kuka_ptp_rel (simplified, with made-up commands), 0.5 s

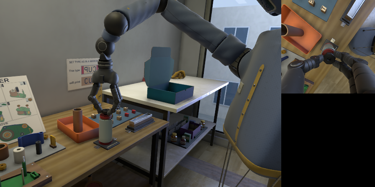R joints 126 17 -120 108 -62 27 -1, 703 0 160, -1 0 -100, -100 1 1, 25, tips 0 -23 176, 15 25 178, -15 23 178. Torso joints 477. Camera 460 765 438, 12 -96 -25, -99 -14 5

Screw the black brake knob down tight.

PTP_REL {A1 -3.34, A2 1.83, A3 4.78, A4 0.02, A5 -5.27, A6 -2.19, A7 51.66}
GRIP(10.2)
